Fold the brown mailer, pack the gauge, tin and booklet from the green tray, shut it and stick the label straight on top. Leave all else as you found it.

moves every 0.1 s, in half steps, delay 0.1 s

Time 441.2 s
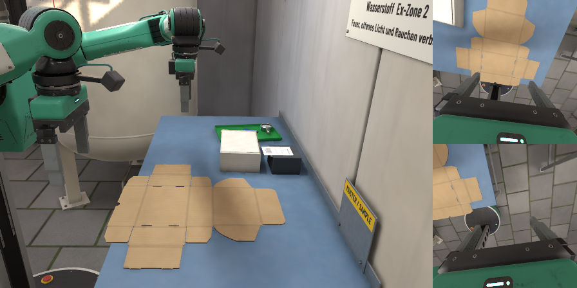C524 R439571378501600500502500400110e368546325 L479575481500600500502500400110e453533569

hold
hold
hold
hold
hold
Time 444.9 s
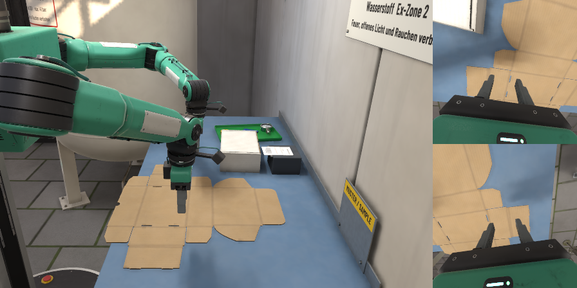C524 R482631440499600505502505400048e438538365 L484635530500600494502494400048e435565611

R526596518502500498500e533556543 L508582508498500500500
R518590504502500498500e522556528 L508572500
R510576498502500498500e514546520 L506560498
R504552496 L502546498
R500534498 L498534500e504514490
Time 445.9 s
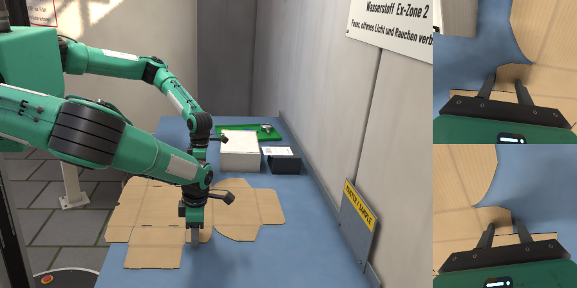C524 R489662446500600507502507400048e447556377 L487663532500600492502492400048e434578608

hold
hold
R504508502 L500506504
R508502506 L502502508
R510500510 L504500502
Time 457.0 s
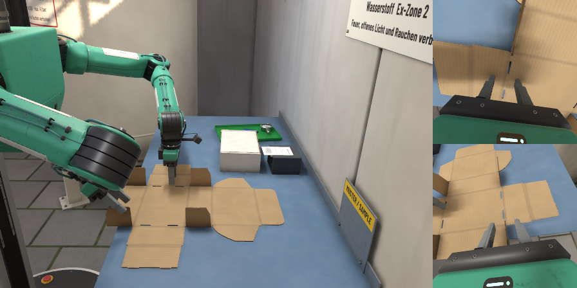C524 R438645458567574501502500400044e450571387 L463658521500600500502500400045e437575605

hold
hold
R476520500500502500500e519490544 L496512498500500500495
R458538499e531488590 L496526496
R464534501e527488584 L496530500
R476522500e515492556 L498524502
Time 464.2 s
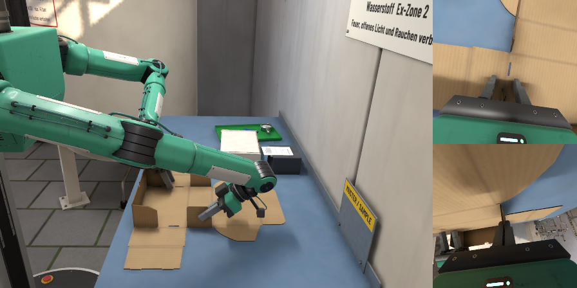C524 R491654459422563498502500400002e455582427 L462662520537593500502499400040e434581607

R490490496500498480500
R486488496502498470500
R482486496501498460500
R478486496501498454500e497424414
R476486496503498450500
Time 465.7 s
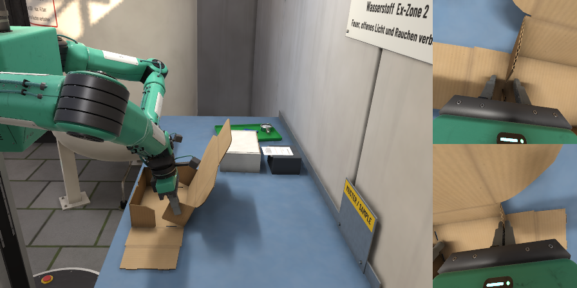C524 R475649458529596501502500400002e449546381 L462662520536593500502499400040e434581607

R480508502501498458500e506546506
R484510502501498462500e504548508 Le498508498
R488508502500500468500e504546510
R492506504500500476500e504536510
R496502502e500520502
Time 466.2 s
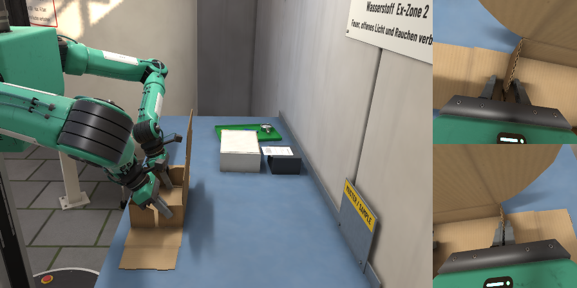C524 R470652458563578502502500400002e449558382 L462662520536593500502500400040e434581607

R498500502502498496500e500502500 L498506500500500498460
hold
hold
hold
hold
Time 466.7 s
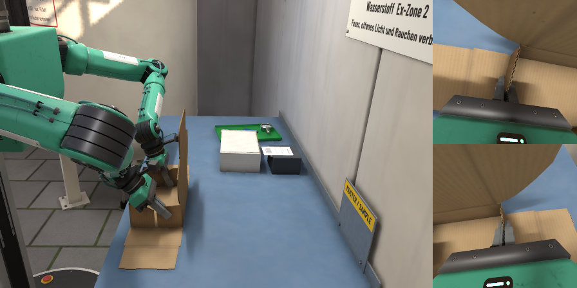C524 R469652459567575502503500400002e450560383 L462662520536593500501500400003e434581607

hold
R500498500500502498532
hold
R500500500
hold
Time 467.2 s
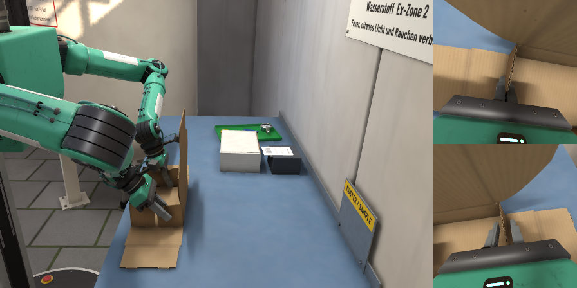C524 R469652459567574502503500400034e450560383 L462662519536593500502500400003e434581606

hold
hold
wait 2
R502500502
hold
hold
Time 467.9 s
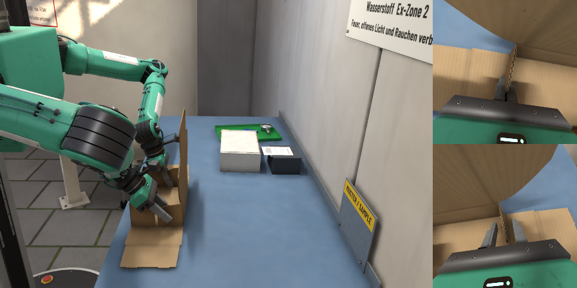C524 R470652459567574502503500400034e450560383 L462662519536593500502500400002e434581606

hold
R476472500
R450444497500500500514
R436426489500500502500
R436426477500500506500
R461456439500500524500
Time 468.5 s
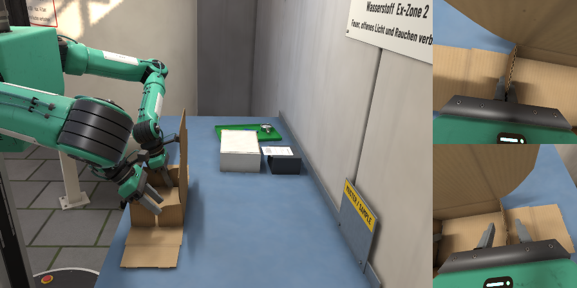C524 R461642458567575502503500400048e449556380 L462662519536593500502500400002e434581606

R490490402501498542500
R508512388503498550500e384470352
R516528392505500550500e382522372
R520548402505500550500e405544409
R517564416503498550500e447546455
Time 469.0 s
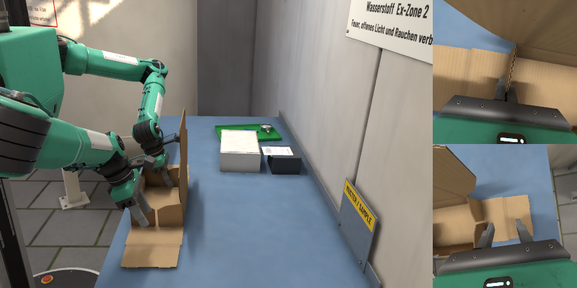C524 R458640433536593505503504400048e425547350 L462662519536593501502500400002e434581607

R511574446501498544500
R504574478501498536500
R498556496500500520500
R496536502500500506500
R496526500
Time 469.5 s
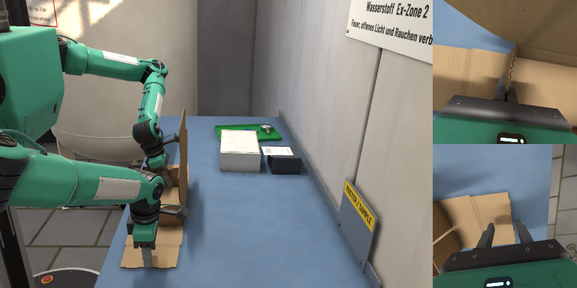C524 R461658420500600508502508400048e422557347 L462662519536593501502500400003e434581606

R498520500
R498514502
R500510502
hold
R500510502
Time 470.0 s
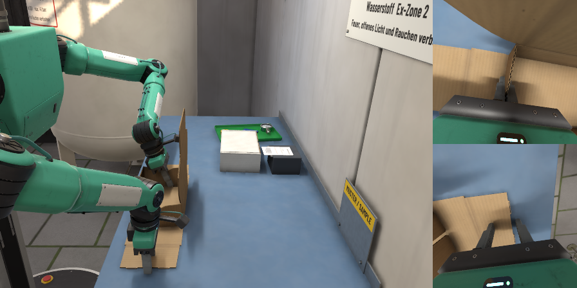C524 R461662420500600507502507400048e423559348 L462662519537593501502500400002e434581606

hold
hold
R496504506
R494500508
R494500514
R494500520
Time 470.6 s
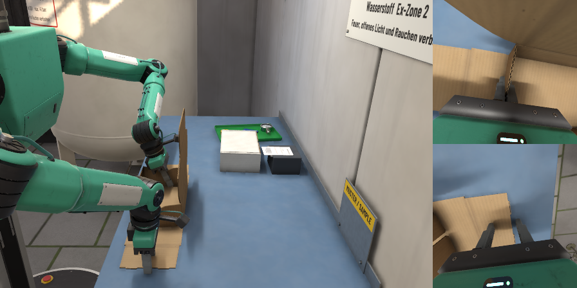C524 R461662420500600506502506400049e423559348 L462662520537593501502500400003e434581606

R496498520
R496498518
R498490514506500500500
R498480512510500500500
R498468512514500500500e484486486 L498506500498500498500
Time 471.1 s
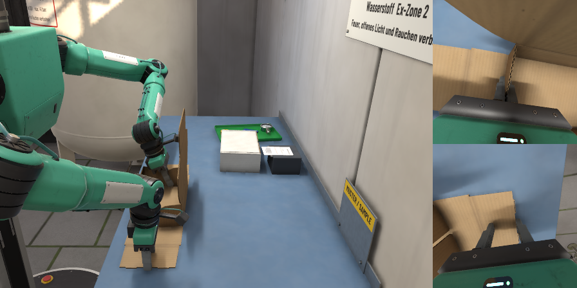C524 R460662423500600508502508400049e424559349 L462662520537593501502501400002e434581607

R498462516518500500500
R498456520520500500500
R498454526522500500500
R500456532524498500500
R499460536524498500500
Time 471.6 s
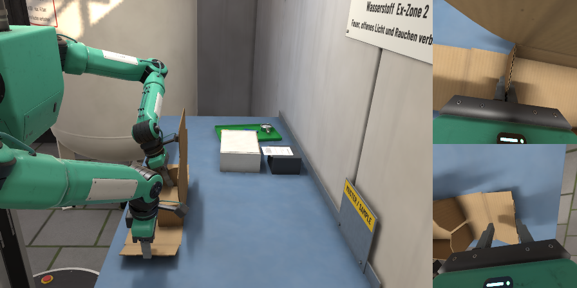C524 R460652426500598522501522402049e418556343 L462662520537593501502501400002e434581607

R497466540524500500500
R497470544524500500500
R497478546524500500500
R497484548524500500500
R497490550524500500500
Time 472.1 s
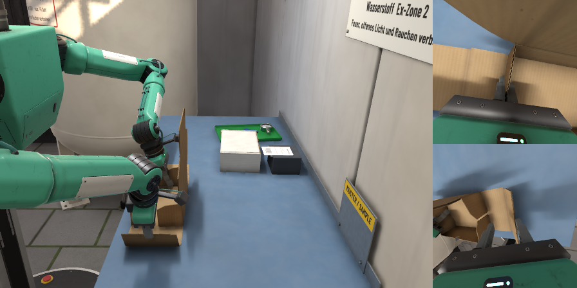C524 R460642434499591540501540409048e414556341 L462662520537593501502501400002e434581607

R495494548524498500500e508514506
R495490542516498500500
R496482528508500500492
R498474482
R501476432502500500480
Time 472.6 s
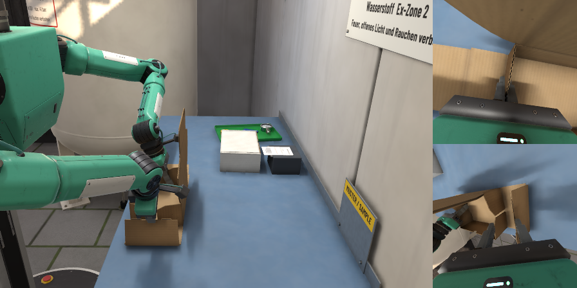C524 R460638445499584554502554416039e415558342 L462662520537593501502501400003e434581607

R499484410498500500500
R499496410492500500500
R501514414490500500500e458494479
R503532420490500500500e468500485
R509556434492500500500e490508496
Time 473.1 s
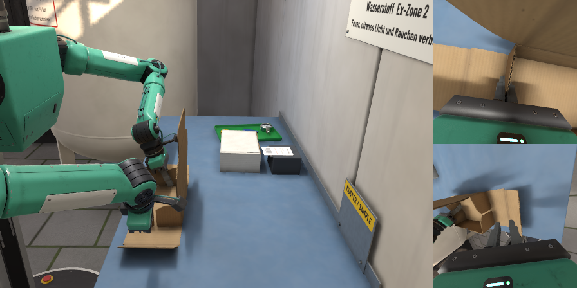C524 R460636422499586551502551414019e400556333 L462662520537593501502500400002e434581607

R513576452
R508586476498500500500
R502582494498500500500
R498550500
R498516502
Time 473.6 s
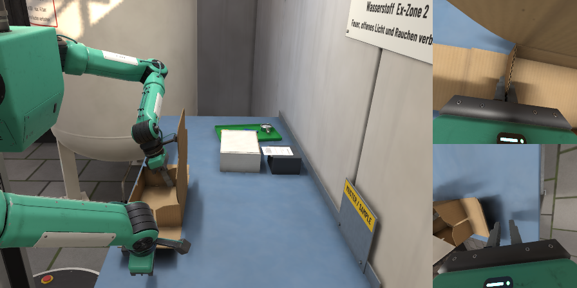C524 R462656411499588548502548412019e401562334 L462662520537593501502500400003e434581607

hold
hold
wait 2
R498496504
hold
hold
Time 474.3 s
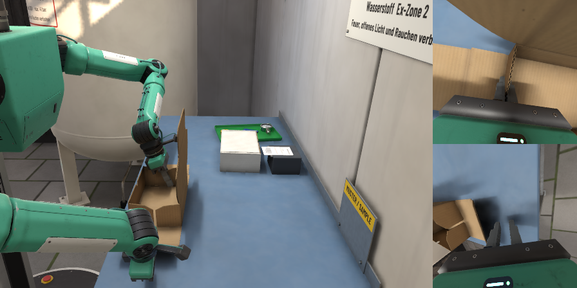C524 R462658411499588547502547412019e402562334 L462662520537593501502500400002e434581607

hold
R490498530502502500500
R481496556504502500511
R483484560506502500500e522496510
R493468552508502500535 L500508502
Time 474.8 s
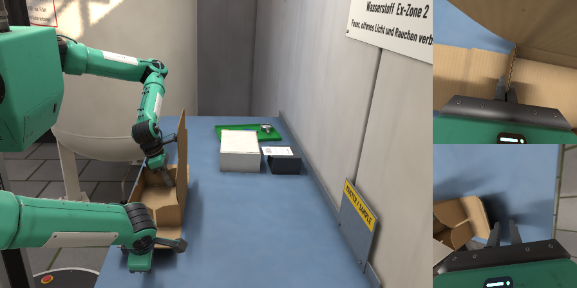C524 R460658419500587549501549413019e403563335 L462662520537593501502500400003e434581607

R499460550510500500500
R499460552512500500540
R499460554516500500540
R499464554518500500540
R497474560520500500523
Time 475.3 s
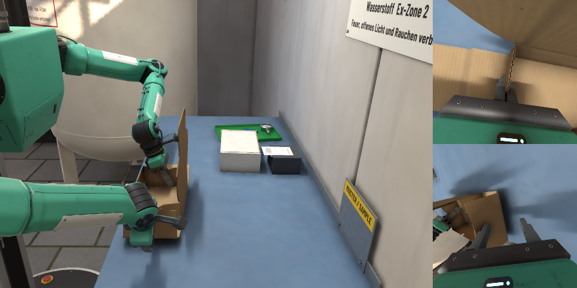C524 R460648433500581559500559419077e406562337 L462662520537593500501499400003e434581607

R497484566520500500500
R499488566516500500500e530512518
R499490560514500500500
R499492552
R497494542504500500485
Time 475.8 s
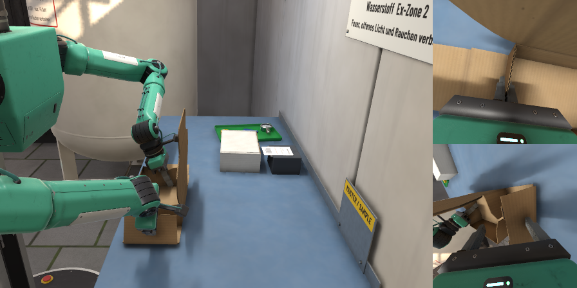C524 R460644449500571570500570429090e412565341 L462662520537593501502501400002e434581606

R497492542
R497490546500500498490
R497492546
R497496542496500500500
R497500536492500500500e543480535
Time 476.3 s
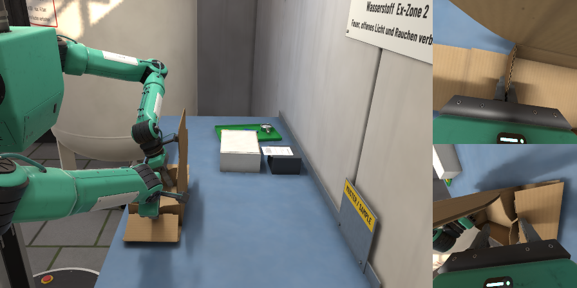C524 R459642460500571570500570429068e420565346 L462662520537593501502500400002e434581606

R500500530488500500492
R498508520478498502500
R498516508468498499495
R498518502464500499500
R500518498466500499493
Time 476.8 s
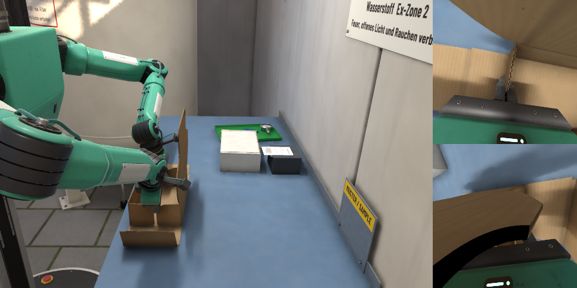C524 R459645466500584554501554416055e433557357 L462662520537593501502500400002e434581607

R500520496470500500500e539472551
R500522496472500500493
R500522494472500500500
R498526494472500498496
R500526496472500486500e525514542
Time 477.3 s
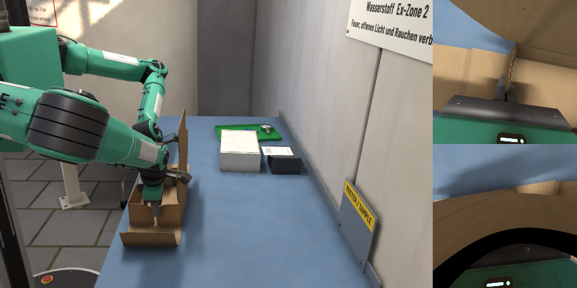C524 R460651464500596528500528404037e443550370 L462662520537593501502500400002e434581606

R502524498472500474500e521528536
R504522498474502468500e523522540
R508516498479504468484e523514546
R506510498483504468500
R506502494487504468479
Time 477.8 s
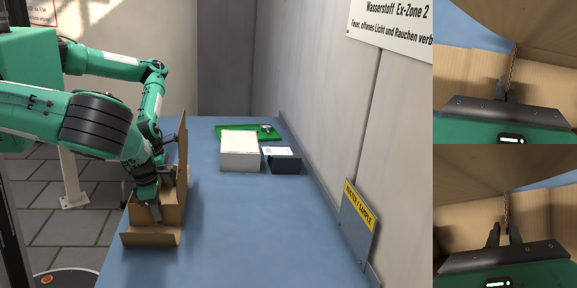C524 R461657464525597505502505400021e449554382 L462662520537593501502500400002e434581607

R504498488492502470500
R504496488498500474500
R502496492502498482500
R500498494
hold
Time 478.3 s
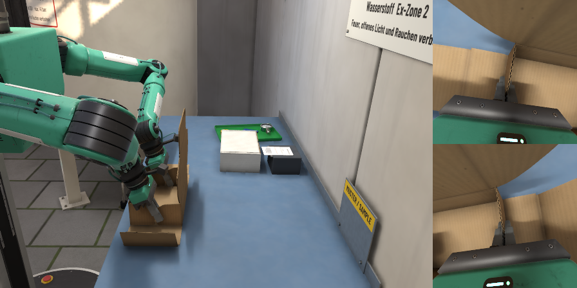C524 R462657460543590500500500400003e450558384 L462662520537593501502500400002e434581607

hold
hold
R500498502502500496527
hold
hold
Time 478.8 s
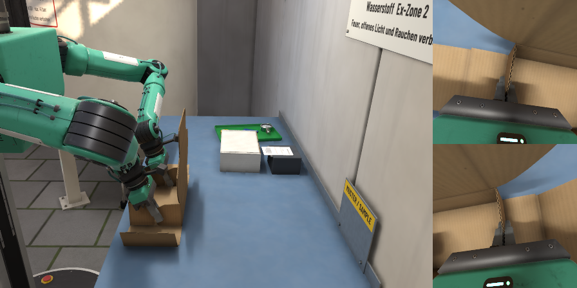C524 R463657460544590500500500400013e450558384 L462662520537593501502500400002e434581607

R498500500500498498500
hold
hold
R492482498
R478454498
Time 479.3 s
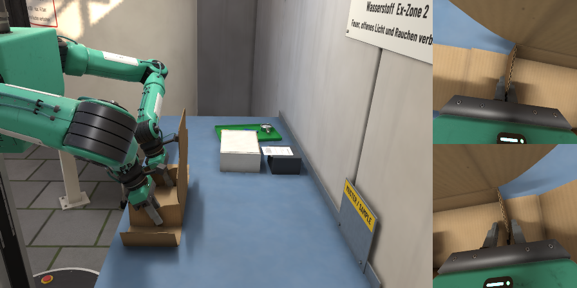C524 R462657460545589500501500400029e450558384 L462662520537593501502500400002e434581607

R466430499500500500510
R456414499502500502500e492442486
R464416477510498510500
R481434442522494526500
R499460414533492537500
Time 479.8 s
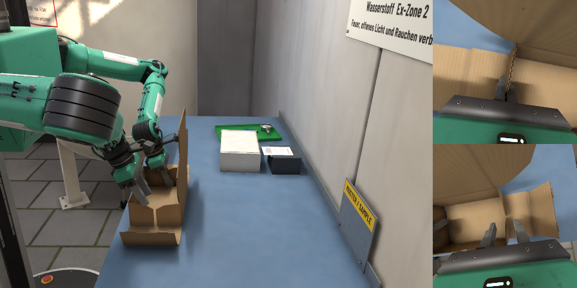C524 R453637457540592506502505400039e446546377 L462662520537593500502500400002e434581606

R512482400537492539500
R518504400537492537500
R517522408535494535500e385548406
R513538430530494528500e419574437
R502556470520494518500
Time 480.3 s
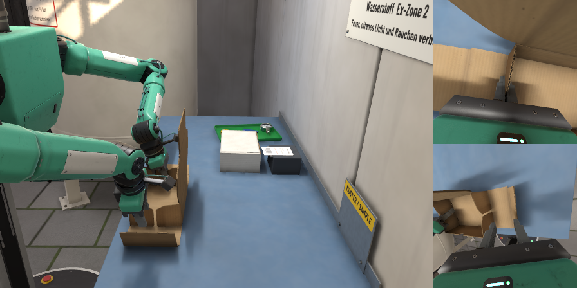C524 R457637431506592539501539408039e412544340 L462662520537593501502500400002e434581607

R498560504510496508500
R498546518
R498528516
R498516512
R498508508498500500460e508510504
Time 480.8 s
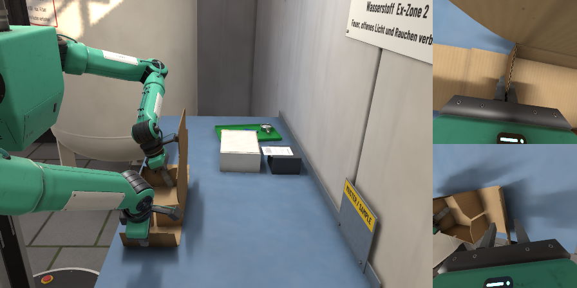C524 R457649431500589546501546411039e411554339 L462662520537593501502500400002e434581606

hold
hold
hold
R498498506502500500500
R498498506
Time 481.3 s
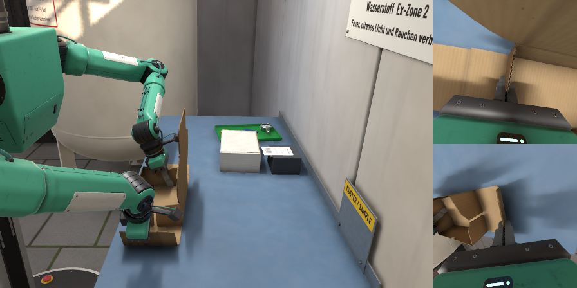C524 R457650431500589545500545411002e412555340 L462662520537593501502501400003e434581607

hold
hold
R496488508496500500507
R496476510490500500500
R498466518482498500500
R498460524476498500507
